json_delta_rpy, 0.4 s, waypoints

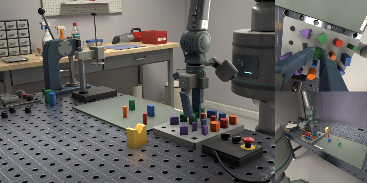R 483 127 56, 0 0 -100, -97 -22 0, 19. Base. Camera 1148 1090 425, -41 -88 -24, -90 43 -4

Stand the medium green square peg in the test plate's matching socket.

{"arm": {"position": {"x": -0.1, "y": -0.5, "z": -15.7}, "rotation": {"roll": -0.1, "pitch": 1.6, "yaw": -0.1}, "grip": 0.00}, "base": {"forward": 0.3, "left": -0.1, "turn_left": 0.0}}
